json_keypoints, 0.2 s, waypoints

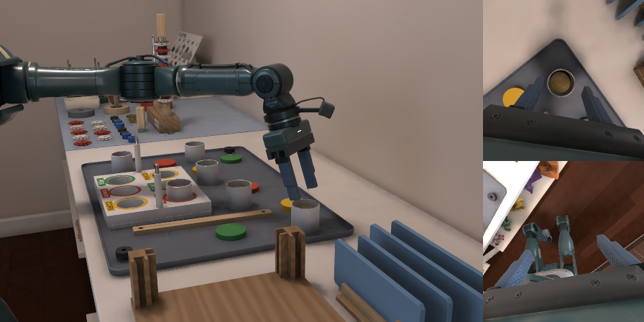R 269 -175 296, -1 0 -100, 0 -100 0, 110. L 689 281 87, 29 -8 -95, -26 -96 0, 66. Base. Camera 860 -734 448, -26 92 -29, 96 27 -2
{"right": {"points": [269.4, -174.8, 416.1, 268.8, -109.6, 296.2, 268.7, -239.6, 295.9]}, "left": {"points": [654.1, 290.3, 201.9, 677.8, 239.5, 87.5, 700.2, 322.1, 87.4]}, "base": [0.0, 0.0, 0.000]}

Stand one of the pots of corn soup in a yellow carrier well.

{"left": {"points": [655.2, 292.1, 196.8, 679.1, 241.3, 82.4, 701.4, 323.9, 82.4]}, "base": [-0.1, -0.1, 0.000]}
